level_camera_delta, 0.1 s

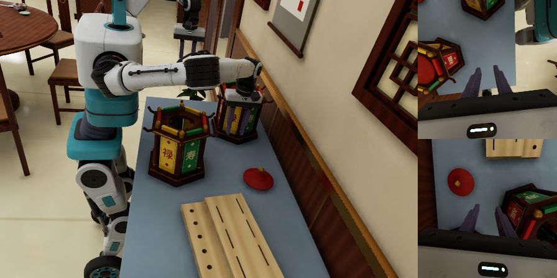R 192 612 949, -1 100 0, -99 0 -13, 44. L -29 507 1275, 0 100 0, -100 0 -9, 35. Base. Camera 834, 8 57 82, 99 -15 0

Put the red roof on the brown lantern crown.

R546536492500498499500 L500500500 B500500500
